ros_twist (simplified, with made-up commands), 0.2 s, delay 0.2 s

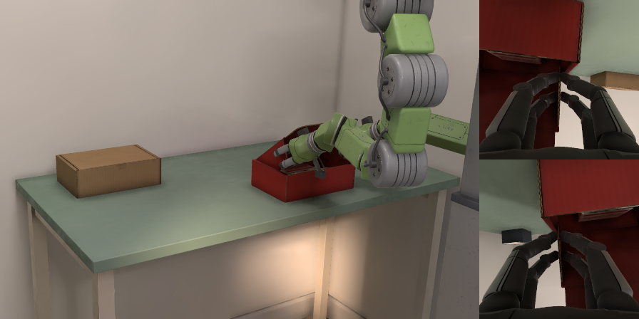R 513 -100 119, 86 -1 -51, 6 100 8, 0, tips 18 -8 147, 18 8 147, -18 10 146, -18 -6 147. L 511 122 114, 86 2 -52, -7 99 -8, 0, tips 18 7 146, 18 -5 145, -18 -6 147, -18 6 146. Base. Camera -843 1159 634, 80 -53 -30, -54 -84 3

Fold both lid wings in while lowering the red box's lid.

right_twist: {linear: {x: -0.098, y: -0.010, z: 0.060}, angular: {x: -0.01, y: 0.03, z: -0.01}}
right_gripper: {position: 0.014}
right_thumb: {thumb_x: 0.000, thumb_y: -0.045, thumb_z: 0.002}
right_index: {index_x: 0.000, index_y: 0.037, index_z: 0.005}
right_middle: {middle_x: 0.000, middle_y: 0.041, middle_z: 0.004}
right_ring: {ring_x: 0.000, ring_y: -0.050, ring_z: 0.001}
left_twist: {linear: {x: 0.000, y: 0.000, z: 0.000}, angular: {x: 0.00, y: 0.00, z: 0.00}}
left_gripper: {position: 0.000}
left_thumb: {thumb_x: 0.000, thumb_y: 0.000, thumb_z: 0.000}
left_index: {index_x: 0.000, index_y: 0.000, index_z: 0.000}
left_middle: {middle_x: 0.000, middle_y: 0.000, middle_z: 0.000}
left_ring: {ring_x: 0.000, ring_y: 0.000, ring_z: 0.000}
cmd_vel: {linear: {x: 0.000, y: 0.000}, angular: {z: 0.00}}
